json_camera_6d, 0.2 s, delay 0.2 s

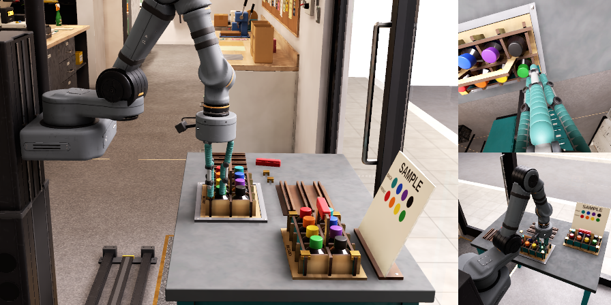R -37 94 1507, -3 95 30, 51 27 -82, 23. Base. Camera 620, 2 -95 -30
{"arm": {"position": [-0.037, 0.094, 1.507], "rotation": [0.860, -0.131, 0.494, 0.510, 0.273, -0.815], "gripper": 0.023}, "base": [0.000, 0.000, 0.000]}

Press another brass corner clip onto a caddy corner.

{"arm": {"position": [-0.037, 0.096, 1.506], "rotation": [0.860, -0.133, 0.493, 0.510, 0.273, -0.816], "gripper": 0.000}, "base": [0.000, 0.000, 0.000]}
